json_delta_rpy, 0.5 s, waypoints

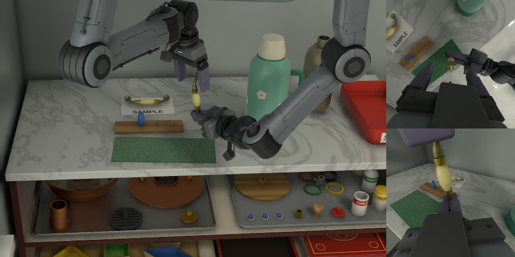R 229 68 109, 78 59 -22, 62 -76 20, 7. L 214 86 227, 12 -17 -98, -72 -69 3, 83. Base. Camera -1371 81 1043, 85 0 -52, 2 -100 3

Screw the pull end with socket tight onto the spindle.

{"right": {"position": {"x": -0.2, "y": 0.0, "z": 0.2}, "grip": 0.00}, "left": {"position": {"x": -0.1, "y": -0.2, "z": 0.1}, "rotation": {"roll": -0.8, "pitch": 12.5, "yaw": 61.8}}}
